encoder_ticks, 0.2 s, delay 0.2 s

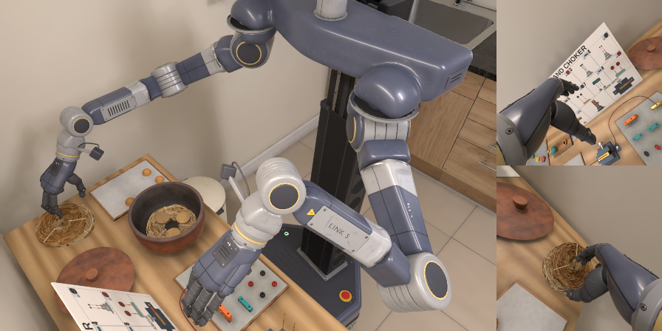R joints 47 61 -69 60 63 -55 -13, 646 -307 871, 0 0 -100, 95 31 0, 62, tips 15 8 124, 24 85 126, 6 85 125, -10 40 66, -21 39 59. L joints 55 70 -56 110 54 -99 35, 492 251 1075, 0 0 -100, -100 0 0, 96, tips 15 12 123, 21 -106 124, 4 -106 125, -13 -107 122, -28 -104 102. Torso joints 592. Base. Camera 635 554 1713, -40 -58 -71, -81 58 -1
2577,2742,1261,2727,2762,1422,1895,62,15,8,124,24,85,126,6,85,125,-10,40,66,-21,39,59,2678,2842,1407,3305,2663,926,2446,96,15,12,123,21,-106,124,4,-106,125,-13,-107,122,-28,-104,102,592,0,0,2048

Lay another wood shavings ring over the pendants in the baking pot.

2571,2732,1262,2711,2760,1436,1885,62,15,8,124,24,86,126,7,85,125,-10,41,66,-21,39,59,2678,2842,1407,3305,2663,926,2446,96,15,12,123,21,-106,124,4,-106,125,-13,-107,122,-28,-104,102,592,0,0,2048
